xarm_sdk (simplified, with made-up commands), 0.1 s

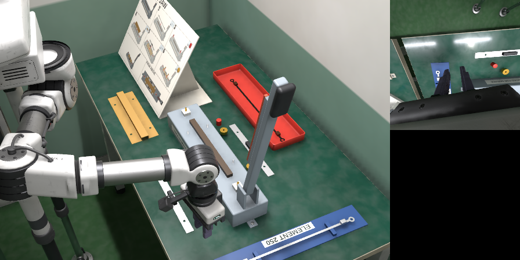R 524 -394 118, 0 1 -100, -31 95 1, 24. Base. Camera 359 -1028 1055, 17 71 -69, 96 -27 -3
arm.set_servo_cartesian([523.5, -393.7, 117.6, 179.6, 0.2, -161.8])
arm.set_gripper_position(188)
base.move(0.0, 0.0, 0.0)

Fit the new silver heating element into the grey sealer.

arm.set_servo_cartesian([545.6, -442.7, 117.6, 180.0, -0.1, -169.3])
